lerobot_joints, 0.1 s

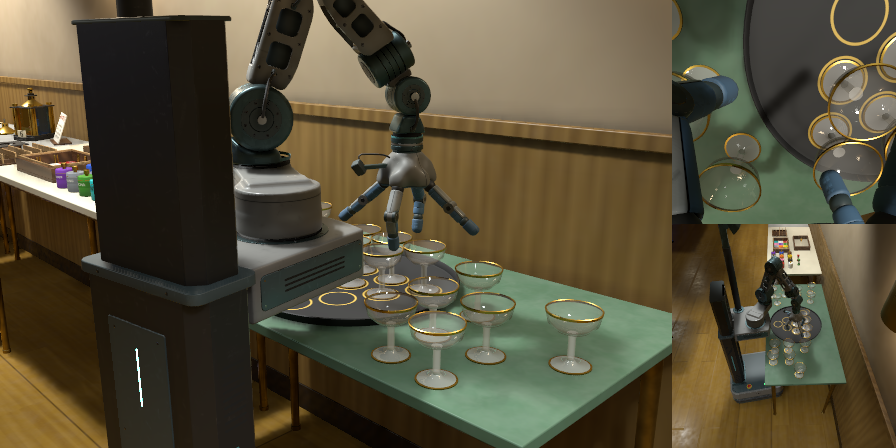R joints -54 94 11 136 0 33 -52, 369 -40 860, 0 0 -100, 98 22 1, 105, tips 0 -62 158, 130 0 132, 0 62 158, -130 0 132. Torso joints 582. Base. Camera -729 -753 1227, 75 61 -26, 62 -78 -2
{"j1.pos": -53.6, "j2.pos": 93.6, "j3.pos": 11.4, "j4.pos": 135.9, "j5.pos": -0.4, "j6.pos": 32.6, "j7.pos": -52.3, "grip.pos": 65, "thumb_x.pos": 0.0, "thumb_y.pos": -62.2, "thumb_z.pos": 157.9, "index_x.pos": 130.1, "index_y.pos": 0.0, "index_z.pos": 131.9, "middle_x.pos": 0.0, "middle_y.pos": 61.7, "middle_z.pos": 157.8, "ring_x.pos": -130.1, "ring_y.pos": 0.0, "ring_z.pos": 131.9, "t1.pos": 582.1, "forward.pos": 0.0, "left.pos": 0.0, "turn_left.pos": 0.0}

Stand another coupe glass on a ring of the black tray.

{"j1.pos": -51.6, "j2.pos": 99.6, "j3.pos": 12.5, "j4.pos": 135.7, "j5.pos": 0.1, "j6.pos": 31.7, "j7.pos": -70.1, "grip.pos": 65, "thumb_x.pos": 0.0, "thumb_y.pos": -62.6, "thumb_z.pos": 157.9, "index_x.pos": 130.4, "index_y.pos": 0.0, "index_z.pos": 131.7, "middle_x.pos": 0.0, "middle_y.pos": 61.8, "middle_z.pos": 157.8, "ring_x.pos": -130.4, "ring_y.pos": 0.0, "ring_z.pos": 131.7, "t1.pos": 583.0, "forward.pos": 0.1, "left.pos": 0.0, "turn_left.pos": 0.0}
